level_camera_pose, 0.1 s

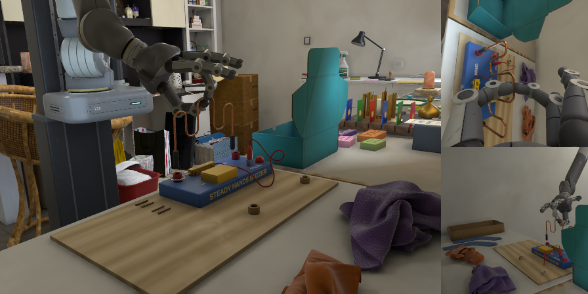R -27 101 821, 83 56 -6, 49 -77 -41, 0, tips 0 -14 157, 30 95 176, 0 8 159, -30 94 176. Base. Camera 1098, -1 25 97, 100 3 0
R493525455583556494549423459000t500500500i500500500m500500500r500500500 B500500500

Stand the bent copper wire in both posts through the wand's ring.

R493525455583556493548424457000t500508496m500489494
